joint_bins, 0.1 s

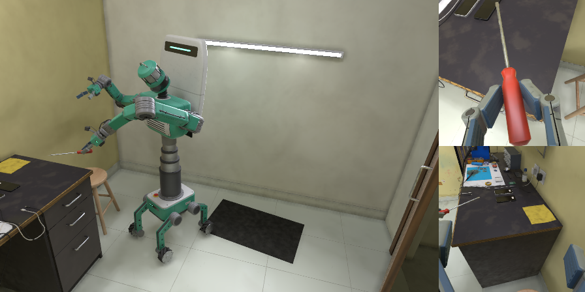R joints 152 111 72 141 86 67 32, 386 -459 364, 90 25 -37, 19 -97 -18, 116. L joints 119 1 56 100 -127 -40 -82, 568 -105 161, 65 -38 -66, -50 -87 0, 22. Torso joints 227. Base. Camera 1185 1552 1018, -66 -61 -44, -69 72 6

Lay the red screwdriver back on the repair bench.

128 129 128 128 128 128 127 255 128 128 128 128 128 128 128 0 128 124 123 123
